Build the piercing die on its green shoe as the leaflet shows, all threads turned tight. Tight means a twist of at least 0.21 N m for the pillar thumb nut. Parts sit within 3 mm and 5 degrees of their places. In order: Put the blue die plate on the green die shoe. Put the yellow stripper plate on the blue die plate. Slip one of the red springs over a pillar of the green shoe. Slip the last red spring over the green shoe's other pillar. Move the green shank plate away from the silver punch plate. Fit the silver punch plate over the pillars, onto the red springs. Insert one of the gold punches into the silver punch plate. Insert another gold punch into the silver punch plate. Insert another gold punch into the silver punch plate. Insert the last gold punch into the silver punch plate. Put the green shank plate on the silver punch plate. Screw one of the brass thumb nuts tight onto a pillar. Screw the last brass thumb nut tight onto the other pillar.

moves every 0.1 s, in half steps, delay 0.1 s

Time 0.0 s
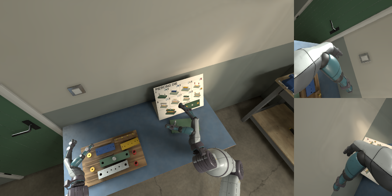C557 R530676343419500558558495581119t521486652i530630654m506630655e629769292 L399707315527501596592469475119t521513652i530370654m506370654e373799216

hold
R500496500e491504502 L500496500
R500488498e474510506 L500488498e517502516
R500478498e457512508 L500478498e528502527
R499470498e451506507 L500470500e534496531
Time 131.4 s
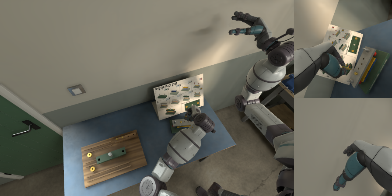C557 R602601429409500541541495591119t521486652i530630654m506630655e660717388 L563743374460590517470505405000t521457653i524430656m509444579e500729262

L502542500e505514489
L500524498
hold
L500502498500500500500
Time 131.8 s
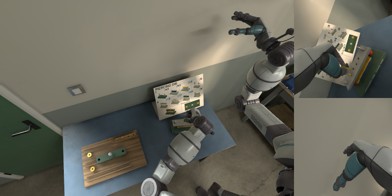C557 R602601429409500541541495591119t521486652i530630654m506630655e660717388 L563749374460590518470505405000t521457653i524430656m509444579e501731260

L500500500
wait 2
L500508500502500499500
L500516502507500498500
L498522500
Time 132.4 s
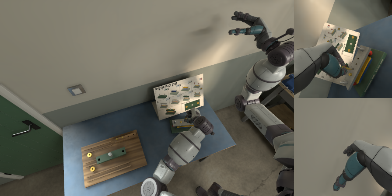C557 R602601429409500541541495591119t521486652i530630654m506630655e660717388 L563750374460590518470506405000t521457653i524430656m509444579e501732259

L498522500502500499500
L500526500
L501530502
L501530502
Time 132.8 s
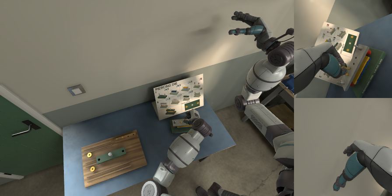C557 R602601429409500541541495591119t521486652i530630654m506630655e660717388 L563755374461590520470508405000t521457653i524430656m509444579e502735256

L500530500
L500520498
hold
hold
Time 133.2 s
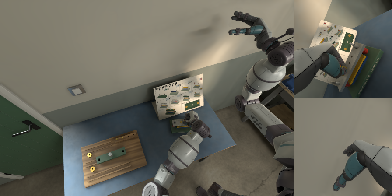C557 R602601429409500541541495591119t521486652i530630654m506630655e660717388 L563760374461590520471508405000t521457653i524430656m509444579e503737255

hold
Lt501493498i502509497
Lt500498499i500503499
Lt500501500i500499500
hold
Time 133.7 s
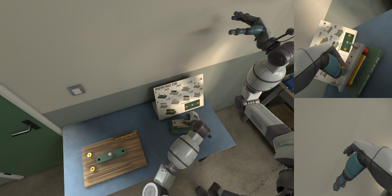C557 R602601429409500541541495591119t521486652i530630654m506630655e660717388 L563760374461590520470508405001t521458653i524429656m509444579e503737255

Lt500501500i500499500
Li500499500
Lt500503500i499497500
Lt501507500i499492499m500501503
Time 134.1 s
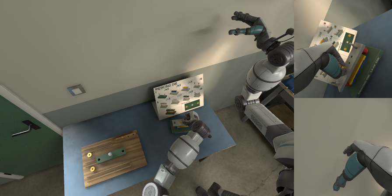C557 R602601429409500541541495591119t521486652i530630654m506630655e660717388 L563760374461590520470508405003t521459653i524427656m509444579e503737255

Lt501508500i499493499m500501504
Lt501508500i499496499m500502509
L500496500i500499500m500501505
L500476498t501505500i500499500
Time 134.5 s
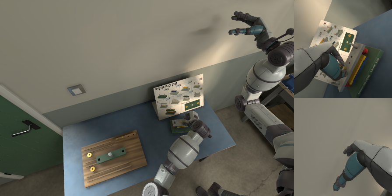C557 R602601429409500541541495591119t521486652i530630654m506630655e660717388 L563760374461590520470508405013t521467653i523421655m509446585e503737255

L497450497t501503500i500498500m500501504e485472513
L477428492500502500500t500499500m500501505
L449424488t500496500
L422452481498508500500m500499503
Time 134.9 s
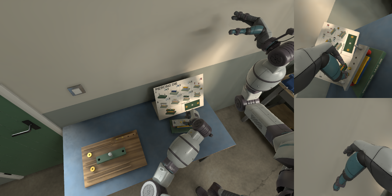C557 R602601429409500541541495591119t521486652i530630654m506630655e660717388 L560749373461590521470508405016t522469653i523419655m509447590e497730256

L401482476498514500500
L389506473498514500500
L389512473500512500500
L391514474500512500500e453470415
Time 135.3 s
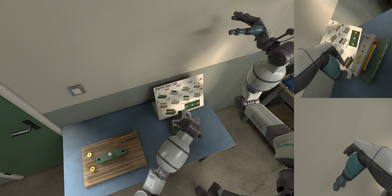C557 R601601429409500541541495591119t521486652i530630654m506630654e660717387 L540745369462590523462507408013t522466653i523418655m509446592e486725240

L393516474500512502500e456466418
L391514474500512502500
L393516474498512500500
L391516474498512500500
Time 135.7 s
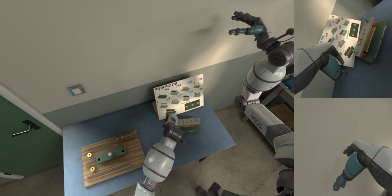C557 R602601429409500541541495591119t521486652i530630654m506630655e660717388 L519748364463589526454507412013t522466653i523418655m509446593e478718224

L391514474500512500500
L391514474500510500500
L391514474500510500500
L393514474500512500500
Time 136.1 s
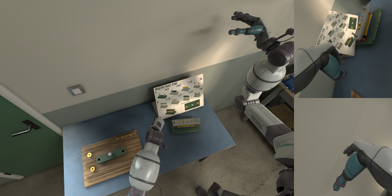C557 R602601429409500541541495591119t521486652i530630654m506630655e660717388 L496752358466590528447506416013t522466653i523418655m509446593e474712212

L393514474500512502500
L393516474500512502500
L393516474498510500500e491478477
L391516474498510500500
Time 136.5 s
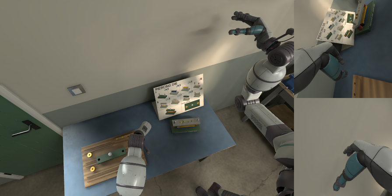C557 R602601429409500541541495591119t521486652i530630654m506630655e660717388 L475755353468589531439506421013t522466653i523418655m509446593e472707205

L393514474500512502500
L393516474500512502500
L399514476500510502500
L424520482500508502500
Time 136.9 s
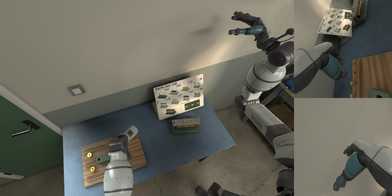C557 R602601429409500541541495591119t521486652i530630654m506630655e660717388 L453758348470590533433505426013t522466653i523418655m509446593e472707204

L455526489
L482520496
L494508501
hold
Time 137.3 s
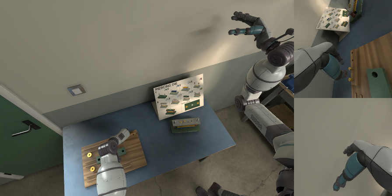C557 R602601429409500541541495591119t521486652i530630654m506630655e660717388 L444762346471589534431505428013t522466653i523418655m509446593e472708205

hold
hold
hold
L500514500
L502526499e502504500
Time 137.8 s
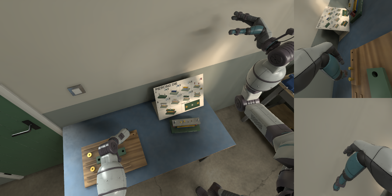C557 R602601429409500541541495591119t521486652i530630654m506630655e660717388 L444762346470589534431505428013t522466653i523418655m509446593e473709205

L502534499
L498526500
L500526500
L500522500
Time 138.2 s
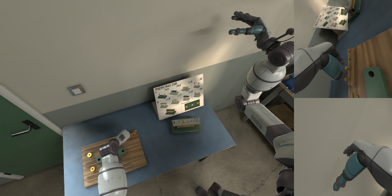C557 R602601429409500541541495591119t521486652i530630654m506630655e660717387 L444768346470589534431505428013t522466653i523418655m509446593e473711206

L500514500
hold
hold
Li500501500
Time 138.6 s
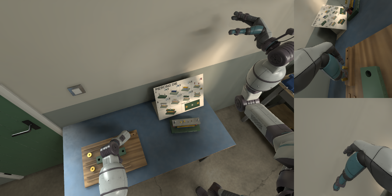C557 R602601429409500541541495591119t521486652i530630654m506630655e660717387 L444770346470589534431505428013t522466653i523418655m509446593e474711206

Lt499496500i500504500
hold
Lt500496500i501505500
Lt500497500i500505500
Lt500497500i500505500
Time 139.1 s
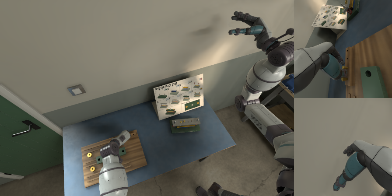C557 R602601429409500541541495591119t521486652i530630654m506630655e660717387 L444770346470589534431505428007t521462653i524423655m509446593e474711206

Lt500497500i500505500
Lt500497500i501505500
Lt500496500i501505500
Lt500501500i500501500
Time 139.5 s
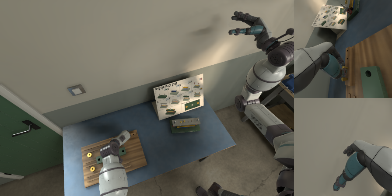C557 R602601429409500541541495591119t521486652i530630654m506630655e660717388 L444770346470589534431505428002t521459653i524428655m509446593e474711206

L500502500t500497499i500504498m500500499
Lt501493498i501508497m500500496
Lt501491498i502509497
Lm500500496
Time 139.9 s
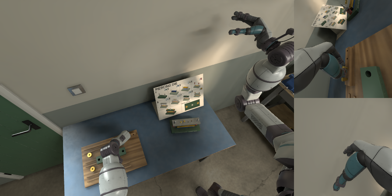C557 R602601429409500541541495591119t521486652i530630654m506630655e660717387 L444770346470589534431505428000t521459653i524430655m509446590e474711206

Lt501491498m500500496
Lm500500496
Li501509497m500500496
L500496500
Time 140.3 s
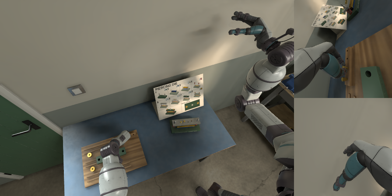C557 R602601429409500541541495591119t521486652i530630654m506630655e660717387 L444770346470589534431505428000t521458653i525429655m509446585e474711206

L500476500m500500496
L504450501
L521434505m500500496
L545438509500498500500e488472491
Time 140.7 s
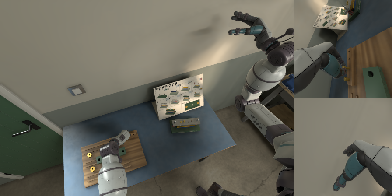C557 R601601429409500541541495591119t521486652i530630654m506630655e660717388 L445764346470589534431505427000t521458653i525430655m509446581e473708205

L576452516500496500500m500499498e492478492
L596468521500494500500e495486497
L607474526500494498500
L607478524500494498500
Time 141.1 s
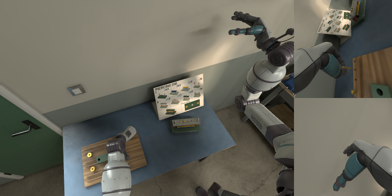C557 R602601429409500541541495591119t521486652i530630654m506630655e660717388 L461755350469589533434504425000t521458653i525430655m509445579e471705204

L607478524500494498500
L607478524500494500500
L609478524500494500500
L609476524500494498500
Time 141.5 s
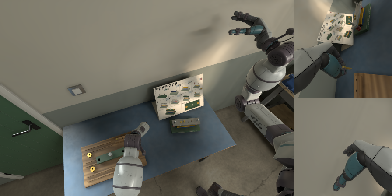C557 R602601429409500541541495591119t521486652i530630654m506630655e660717388 L483750354467589531437504422000t521458653i525430655m509445579e472706208

L607476524500494498500e505508540
L607476524500494498500
L607476524500494500500
L609478524500494500500
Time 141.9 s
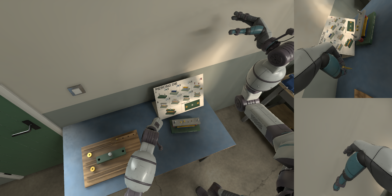C557 R602601429409500541541495591119t521486652i530630654m506630655e660717388 L505745359467589530441505419000t521458653i525430655m509445579e473709218

L609478524500494500500
L607476524500492500500
L607476524500492500500
L607476524500494500500
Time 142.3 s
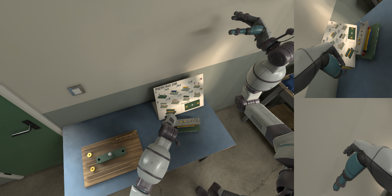C557 R602601429409500541541495591119t521486652i530630654m506630655e660717388 L527741364465589528446505416000t521458653i525430655m509445579e478713232

L607478524500494500500e531512586
L607476524500494500500e536508589
L609480524500492500500e542510592
L607482526502492500500e548512590
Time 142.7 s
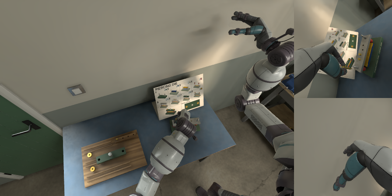C557 R602601429409500541541495591119t521486652i530630654m506630655e660717388 L548736368464589526450505414000t521458653i525430655m509445579e485716250

L596502521502492500500t502491497i501508497e550518576
L578520517
L555544511500498500500
L535558506
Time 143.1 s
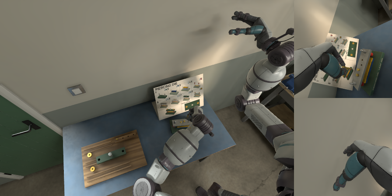C557 R602601429409500541541495591119t521486652i530630654m506630655e660717388 L567737373463589525454506411000t522457653i524429655m509445579e495720262

L516560502
L506550501500500500500
L500530500
L500514500
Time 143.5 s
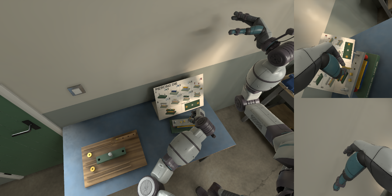C557 R602601429409500541541495591119t521486652i530630654m506630655e660717388 L570748373462589525454505411000t522457653i524429655m509445579e498726261

L500502500
hold
hold
L499508504
L499516506498500500500
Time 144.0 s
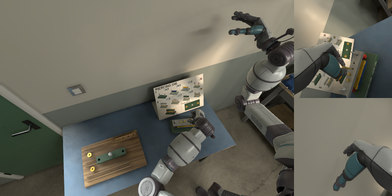C557 R602601429409500541541495591119t521486652i530630654m506630655e660717388 L570749373462589525454505411000t522457653i524429655m509445579e498726260

L499522504
L500522502
L500528500
L500530498e500510492
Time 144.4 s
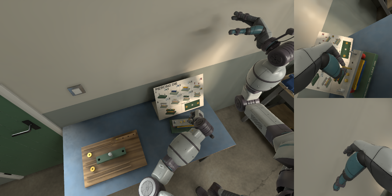C557 R602601429409500541541495591119t521486652i530630654m506630655e660717388 L570754374463590524454505411000t522457653i524429655m509445579e499729259

L500532498e500510490
L500528500e502510490
L500518502
L500508500
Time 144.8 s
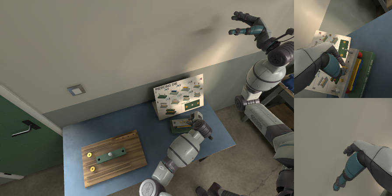C557 R602601429409500541541495591119t521486652i530630654m506630655e660717388 L570760374462590524454505411000t522457653i524429655m509445579e499730258

hold
hold
Lt502494498i501507498
Lt500498500i500502500
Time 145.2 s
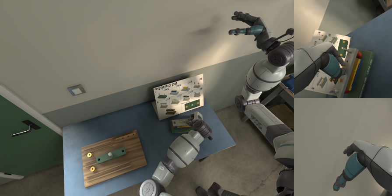C557 R602601429409500541541495591119t521486652i530630654m506630655e660717388 L570760374462590524454505411000t522457652i524429655m509445579e499730258

Lt500501500i500499500
hold
Lt500501500
Lt500501500i500499500
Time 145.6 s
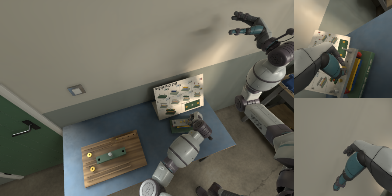C557 R602601429409500541541495591119t521486652i530630654m506630655e660717388 L570760374463590524454505411002t521459653i524427655m509445579e499730258

Lt500503500i499497500
Lt500505500i499496500
Lt501505500
Li500499500
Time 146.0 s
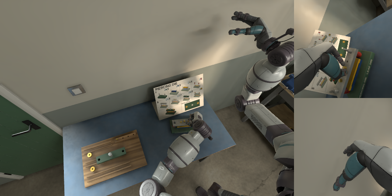C557 R602601429409500541541495591119t521486652i530630654m506630655e660717388 L570760374463590524454505411008t521462653i524424655m509445579e499730258

L500496500t501503500
L499474498t501504501i500497500m500500502
L495448497m500501509
L473426493t499501501i499496500m500500507
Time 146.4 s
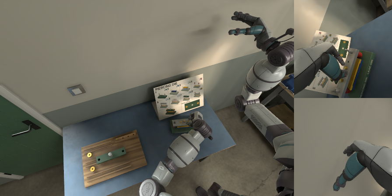C557 R602601429409500541541495591119t521486652i530630654m506630655e660717388 L570755373463589524454505411013t522466653i524422655m509445581e498729259

L446424487t499499500i499497500m500500504
L416450480500502500500m500502505e445454456
L397484475500504500500i500499500m500502505
L387506473
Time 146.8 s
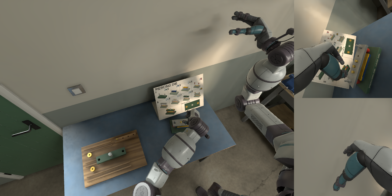C557 R602602429409500541541495591119t521486652i530630654m506630655e660717388 L555745370463589525453505412012t521466653i523419655m509447589e488720251

L387510475498502500500m499499503
L389512475498502500500
L391512476500502500500
L389514475500502500500m500499501
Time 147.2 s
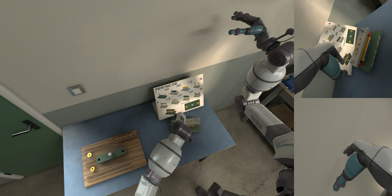C557 R602601429409500541541495591119t521486652i530630654m506630655e660717388 L532747365463589525451504413013t521465653i523418655m508446592e480717234

L387514473500502500500e471470425
L387512473500502500500e472468428
L387512475500502500500e477470433
L391516476500502500500e482476438
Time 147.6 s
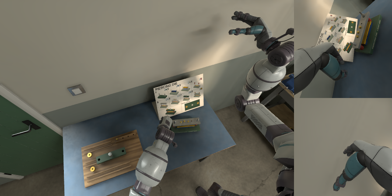C557 R602601429409500541541495591119t521486652i530630654m506630655e660717388 L509750360463589526450504414013t521465653i523418655m508446593e474711219

L389514475500502500500
L389514475500502500500
L387512475500502500500
L389512473500502500500
